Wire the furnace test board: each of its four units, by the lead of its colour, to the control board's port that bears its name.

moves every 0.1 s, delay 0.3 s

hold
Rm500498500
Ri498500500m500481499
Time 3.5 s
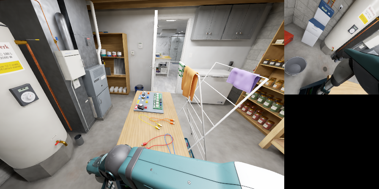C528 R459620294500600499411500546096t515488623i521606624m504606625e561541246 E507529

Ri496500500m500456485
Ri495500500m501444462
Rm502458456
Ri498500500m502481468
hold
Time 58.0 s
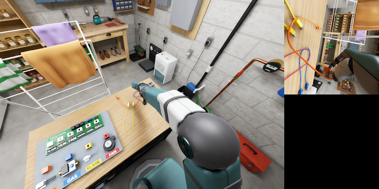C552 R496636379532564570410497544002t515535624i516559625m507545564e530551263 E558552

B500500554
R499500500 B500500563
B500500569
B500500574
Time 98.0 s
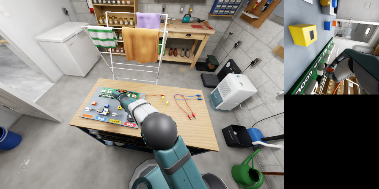C552 R454656377514558580403493522001t515535624i517557625m507545563e511569272 E558552

R502505498509500505500t505525489i505475488
R503508496515500509500t505527489i505474488
R502509497512500507500
R501508499505500503500t506526489
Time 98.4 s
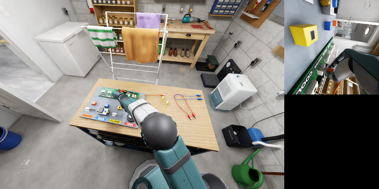C552 R454657377512554583403489522001t515535624i516557625m507545563e511570273 E558552

R501506500
R501503501t504525489i505473487
hold
hold
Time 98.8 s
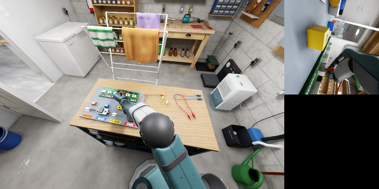C552 R455657376509546589404480520000t514536623i516557625m507545563e510572274 E558552

hold
R501502501498501503500t506529486i506469483
R501501501497502505500t507533484i507465480
R501502501t507533483i507465479
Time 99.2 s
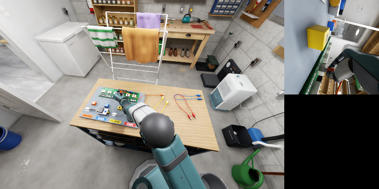C552 R455657376509546589404480520000t513536623i516557625m507545563e510572274 E558552

R501504501
R502507501t507534483
R502509501
R503512501
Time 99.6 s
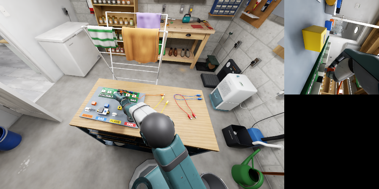C552 R455657376508548587405476522000t513537623i516557625m507545563e511572274 E558552

R503514501
R504516501
R504517501
R505516501
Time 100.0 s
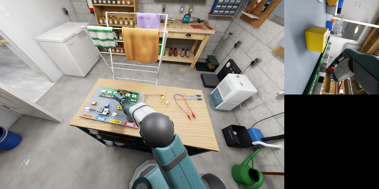C552 R455659377509549587405477523000t511538623i516558625m507545563e510573274 E558552

hold
R503510502
R502506501
R501502501
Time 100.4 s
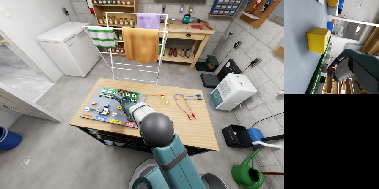C552 R455660377509551586405478523000t508539622i516559626m507545563e510573275 E558552

R501500501
hold
R501501501
hold
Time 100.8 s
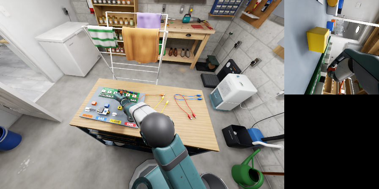C552 R455659376509550586405478523000t510539622i516559626m507545563e511572274 E558552

hold
Rt504517493i503480492
R501502501t500501500i500500501
Rt500498500i499502500
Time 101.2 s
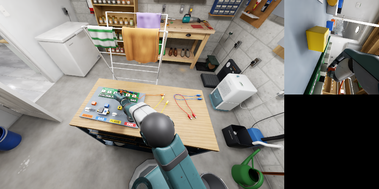C552 R455659376509550586405477523000t510539622i517559626m507545563e511572274 E558552

Rt501496500i499504500
R501502501t502492500i499506499m500500502
Rt504491501i499505499m500500504
Ri499504499m500499504
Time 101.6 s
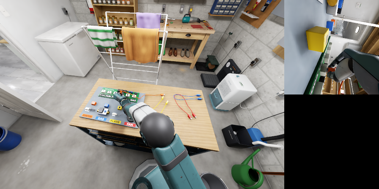C552 R455659376509550586405478523001t510537623i516562626m507545563e511572274 E558552

Rt503497501i499500499m499499507
Ri500499500m499499506
Ri500498500m500500505
hold
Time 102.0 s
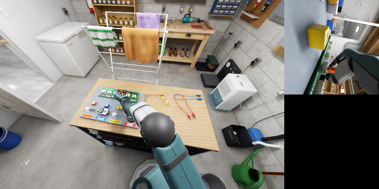C552 R456659377509550586405478523012t513529624i515567625m507544567e511572274 E558552

Rm500500502
Rm500500502
R500499501501500499500
R500496502499499495500
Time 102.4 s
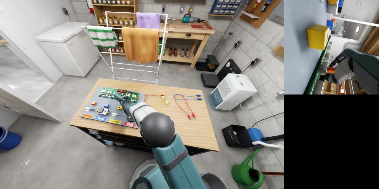C552 R455659376509550586405478523011t514528624i515566625m507544573e511572274 E558552

R499493502497498492500t501500500
R498491502495497489500
R498491502494497489500
R498491501495498491500
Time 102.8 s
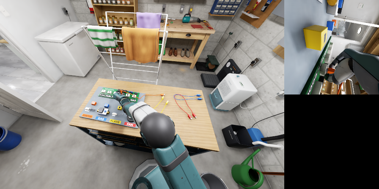C552 R455658376510551585404483522011t514528624i515565625m507543574e511571273 E558552

R499494500496498494500
hold
hold
hold
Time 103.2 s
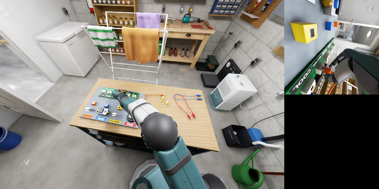C552 R454655377515556582402498519011t515528624i515565625m507543574e512569272 E558552

Rt500504500i500496500
hold
Ri500496500
Rt500503500i500496500
Rt500503500i500496500
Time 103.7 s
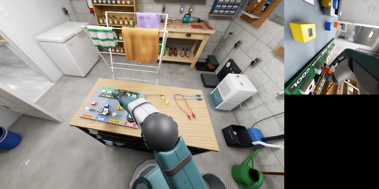C552 R454654377515556581402500519009t515530624i515564625m507543574e512568271 E558552

Rt500499500i500496500
Ri500495500
Rt500501500i500499500
Rt501515496i502487495m500500498
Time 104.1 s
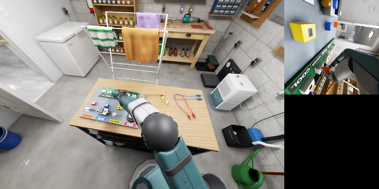C552 R454654377515556581402500519004t515532624i516559625m507543574e512568271 E558552

Rt503529489i505475487m500500497
Rt505537482i507467480m500500497
Rt505535482m500500497
Rt505536482i507467480m500500497
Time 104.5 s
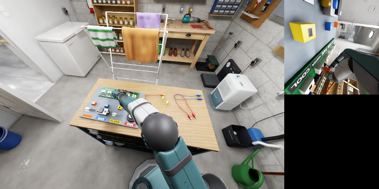C552 R454654377515556581402500519002t515533624i516556625m507544573e512568271 E558552

Rm500500497
Rm500500497
hold
Rm500500497
R500501499500501501500
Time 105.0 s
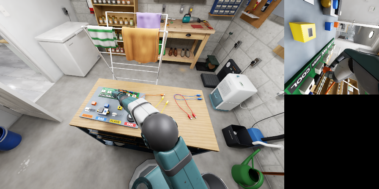C552 R454654377515556581402500519000t515535624i516556625m507544568e512568271 E558552

R500501499500502504500m500500497
R501504499500502504500
R501508499500501502500
R502511499m500501498
R502514500
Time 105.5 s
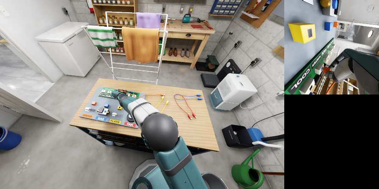C552 R454655377515557581402497520000t515535624i516556625m507544565e512568271 E558552

R502516500
R502515500
R502515500
R502516501
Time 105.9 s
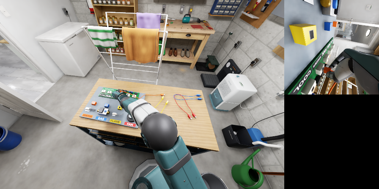C552 R454656377514556582402494521000t512536623i516556625m507545563e511569272 E558552

R502516501
R503516501
R503516501
R502516501t511532485
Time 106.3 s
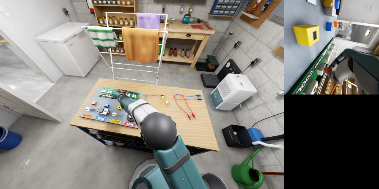C552 R454657377514555582402494521000t508537622i516557625m507545563e511570273 E558552

R501512501
R500505501
R500501501498500499500
R499499501
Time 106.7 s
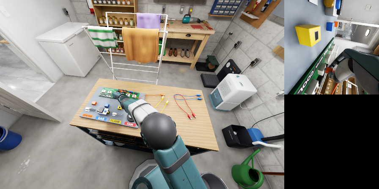C552 R454657377514555582402494521000t507538622i516558625m507545563e511570273 E558552

R499499501
R500499501
hold
R500500500
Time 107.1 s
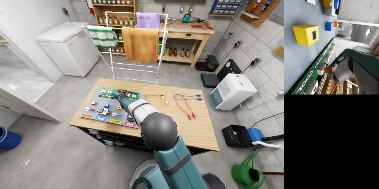C552 R454656377514557581402494521000t509538622i516558625m507545563e511569272 E558552

hold
Rt505517493i503481492
Rt500501500i500499500
Rt500498500i500502500
Rt500496500i499504500
Rt502494500i499506499m500500502
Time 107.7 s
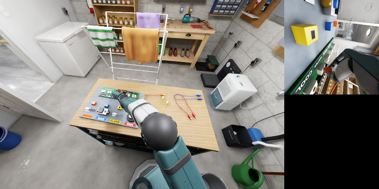C552 R454656377514557581402495521000t509537623i517558625m507545563e511569272 E558552

Rt505493501i499506500m500497504
Rt505495501i499504500m500500505
Rt504498501m500498506
Rm499502505
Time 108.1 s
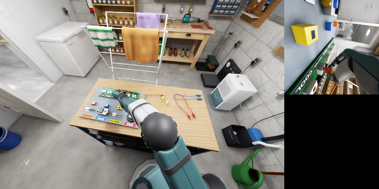C552 R454656377514557581402495521006t509533623i516562625m507545563e511569272 E558552

Rm499500506
Ri500499500
Rm500500502
Rm500500501
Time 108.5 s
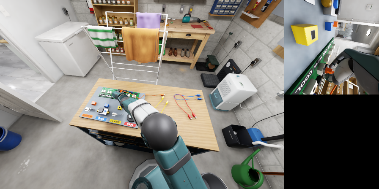C552 R454656377514557581402495521012t514528624i515566625m506544570e511569272 E558552

R500499500499500499500t501500500m500500501
R500497500499499498500
R500495500498499497500
R500495500498499497500
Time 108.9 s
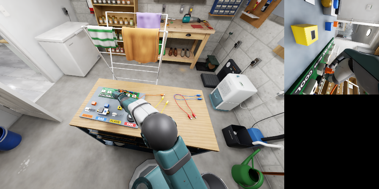C552 R454656377514557581402495521011t514528624i515565625m506543573e511569272 E558552

R501496500498500498500
R501498500499500499500
hold
R500499500
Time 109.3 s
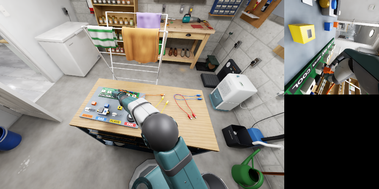C552 R454655377516559579402500520011t515528624i515565625m506543574e512568271 E558552

Rt500504500i500495500
hold
Rt500504500i500495500
Rt500504500i501495500
Ri501495500
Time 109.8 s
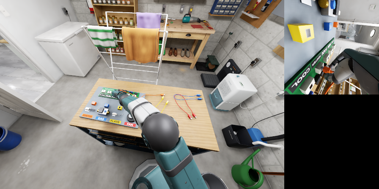C552 R454654377516559579402500520008t515530624i515563626m506543574e512568271 E558552

Rt500503500i501494500
Rt500505498i501492497
Rt502520493i504479491m500500497
Rt504533484i506469482
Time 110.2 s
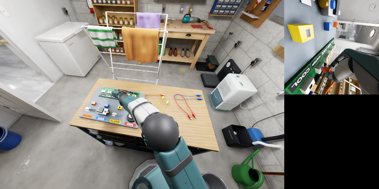C552 R454654377516559579402500520003t515533624i516559626m506543574e512568271 E558552

Rt504536482i504466479m500500497
Ri500465479m500500497
Rt506535482m500500497
Ri506466480m500500497
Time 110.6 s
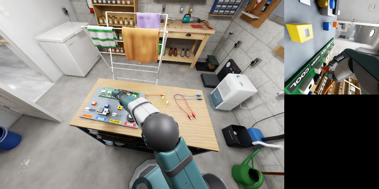C552 R454654377516559579402500520000t516535624i521556626m506543571e512568271 E558552

Rm500500497
hold
Rm500500497
hold
Rm500500497
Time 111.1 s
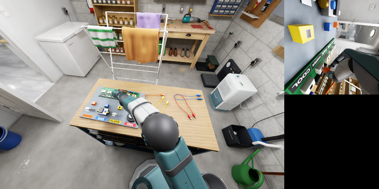C552 R454654377516559579402500520000t514536624i517557625m506544567e512568271 E558552

R501498501
hold
Rt508535482m500501499
hold
hold
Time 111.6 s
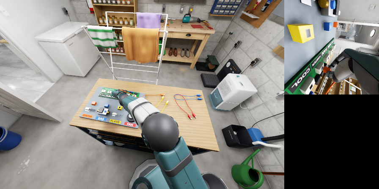C552 R455654377516559579402500520000t514536624i517557625m506544564e512568271 E558552

R501501499503500501500t508536480i507464478
R502504498505500502500
R503507498
R503510500501500500500
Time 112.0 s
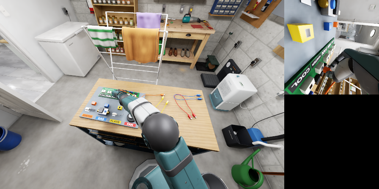C552 R455654377516559579402500520000t515536624i517556625m506545563e512568271 E558552

R502512501
R503514501
R503516500
R504518500
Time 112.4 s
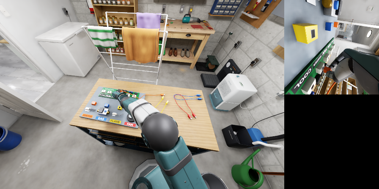C552 R455655377515555582402497519000t513536623i516557625m506545563e512568272 E558552

R505518500t508535481i508462477
hold
R505515502
hold
